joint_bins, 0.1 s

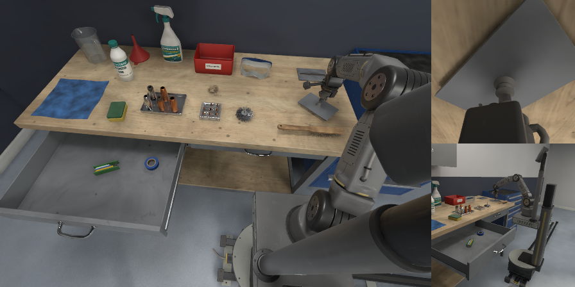R joints 17 34 9 87 -6 59 70, 583 -100 169, 0 0 -100, -97 -23 0, 0. Torso joints 422. Base. Camera -101 308 810, 56 5 -83, 9 -100 0

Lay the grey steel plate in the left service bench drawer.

129 123 130 125 128 137 121 0 128 128 128 128
